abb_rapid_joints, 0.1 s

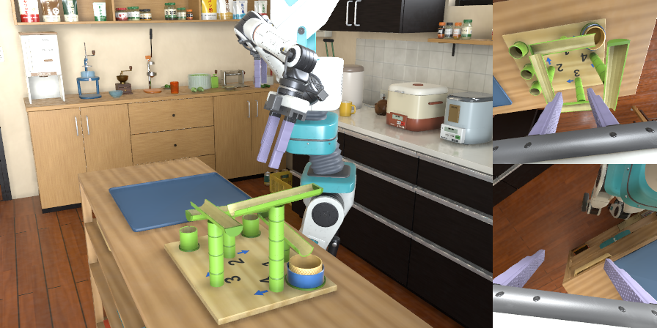R joints 146 63 -106 121 -51 106 -120, 299 -270 374, 0 0 -100, 0 100 0, 128. L joints -34 146 -111 93 67 75 84, 77 724 314, 27 23 -94, -63 78 1, 53. Torso joints 387. Base. Camera -137 1858 656, 22 -93 -29, -97 -23 -1
T_ROB_R: MoveAbsJ [145.6,63.1,-106.3,121.3,-51.2,106.0,-119.9], vmax, fine, tool0;
T_ROB_R: g_MoveTo 128.0;
T_ROB_L: MoveAbsJ [-34.0,146.1,-111.1,92.6,66.7,75.4,84.0], vmax, fine, tool0;
T_ROB_L: g_MoveTo 52.7;
Set_torso [387.5];
Set_base [0.0,0.0,0.0];

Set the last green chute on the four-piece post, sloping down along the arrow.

T_ROB_R: MoveAbsJ [145.7,63.1,-106.2,121.2,-51.1,106.1,-119.9], vmax, fine, tool0;
T_ROB_L: MoveAbsJ [-43.7,146.6,-112.9,97.6,73.8,82.6,79.8], vmax, fine, tool0;
